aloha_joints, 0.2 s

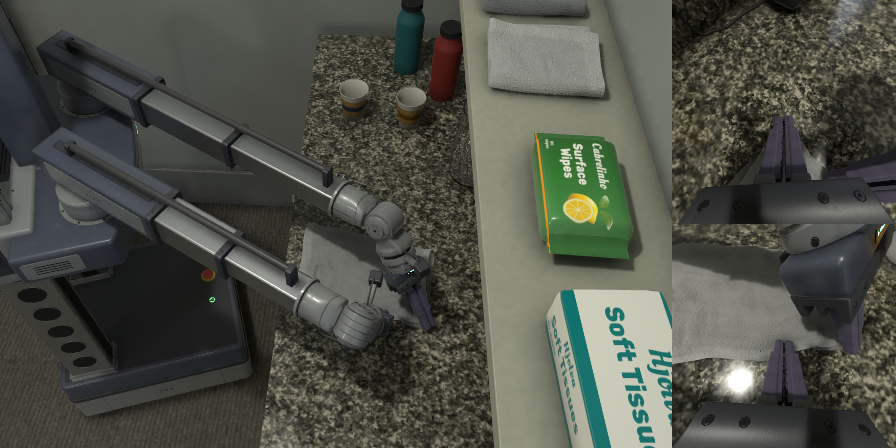R joints 48 141 141 36 -95 82, 597 -565 18, 37 46 -81, 79 -62 1, 2. L joints -48 227 235 14 -54 158, 681 -610 22, 25 -57 -79, -91 -41 0, 2. Torso joints 600. Camera 364 -1160 1174, 14 58 -80, 97 -25 -1
[-0.845, 0.227, 0.235, 0.238, -0.940, 2.757, 0.03, 0.833, 0.141, 0.141, 0.628, -1.666, 1.430, 0.03, 0.600]

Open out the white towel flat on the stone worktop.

[-0.840, 0.226, 0.234, 0.265, -0.951, 2.709, 0.04, 0.831, 0.141, 0.141, 0.623, -1.668, 1.431, 0.08, 0.600]
